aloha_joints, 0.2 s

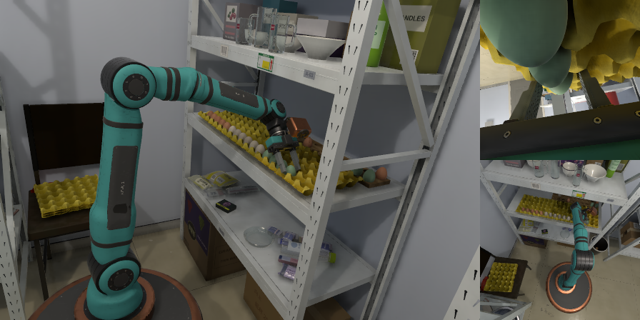R joints 67 2 106 -45 83 108, 147 -595 951, -68 -19 -71, 27 -96 0, 53. Base. Camera -827 -140 1410, 89 -24 -39, -22 -97 10
[1.163, 0.029, 1.848, -0.787, 1.444, 1.878, 0.48, 0.000, 0.000, 0.000]

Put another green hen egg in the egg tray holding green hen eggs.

[1.166, 0.029, 1.806, -0.783, 1.472, 1.846, 0.48, 0.000, 0.000, 0.000]
